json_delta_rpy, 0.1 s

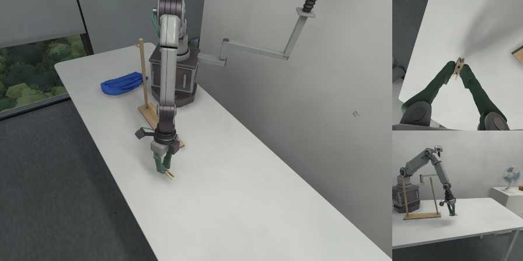R 493 68 824, 25 1 -97, -90 38 -23, 12. Camera 853 167 1444, -66 -2 -75, -15 98 10

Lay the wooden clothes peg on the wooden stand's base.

{"arm": {"position": {"x": -11.7, "y": -19.2, "z": 5.0}, "rotation": {"roll": -0.6, "pitch": -0.1, "yaw": 0.0}, "grip": 0.00}}
